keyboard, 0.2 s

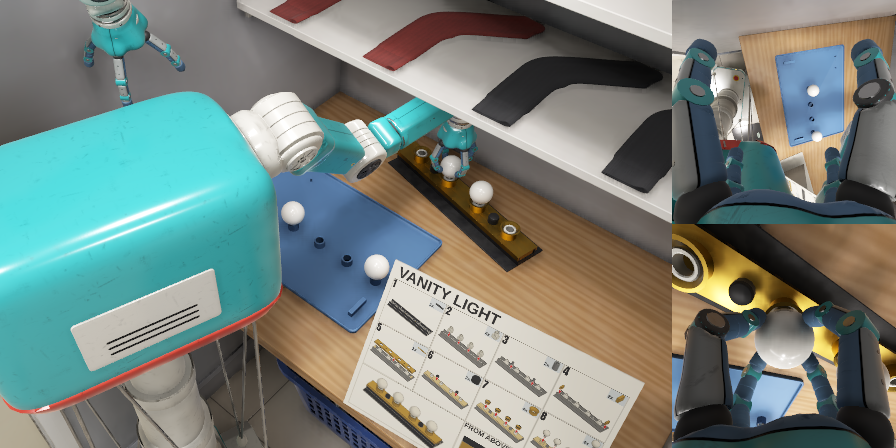R 286 1068 1175, 1 100 0, 37 -1 -93, 45, tips 0 -29 123, 29 0 123, 0 29 123, -29 0 123. L -312 647 942, 0 93 37, 4 -37 93, 126, tips 0 73 123, 73 0 123, 0 -73 123, -73 0 123. Base. Camera 1157, 1 73 68, 100 -2 0

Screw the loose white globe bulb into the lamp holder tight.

R> a1 e8 x15
